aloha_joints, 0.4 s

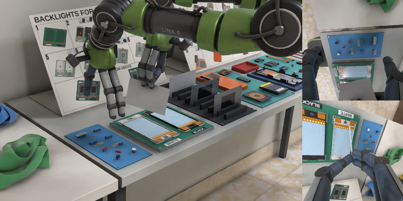R joints -47 19 71 -19 -97 -60, 433 162 942, -5 35 -94, -29 89 35, 0, tips 0 -7 145, 12 7 146, -12 6 146. L joints 21 -12 105 22 -59 145, 431 320 933, -1 0 -100, 99 -15 -1, 126, tips 0 75 145, 12 -74 147, -12 -74 147. Torso joints 812. Base. Camera -379 924 1366, 67 -63 -39, -68 -73 3
[0.368, -0.216, 1.835, 0.379, -1.026, 2.526, 1.00, 0.000, 0.075, 0.145, 0.012, -0.074, 0.147, -0.012, -0.074, 0.147, -0.820, 0.335, 1.244, -0.328, -1.701, -1.054, 0.00, 0.000, -0.007, 0.145, 0.012, 0.007, 0.146, -0.012, 0.006, 0.146, 0.812, 0.000, 0.000, 0.000]

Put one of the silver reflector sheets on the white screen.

[0.368, -0.216, 1.835, 0.379, -1.026, 2.526, 1.00, 0.000, 0.075, 0.145, 0.012, -0.074, 0.147, -0.012, -0.074, 0.147, -0.806, 0.387, 1.019, -0.184, -1.594, -0.760, 0.00, 0.000, 0.002, 0.140, 0.012, 0.000, 0.144, -0.012, -0.001, 0.144, 0.812, 0.000, 0.000, 0.000]
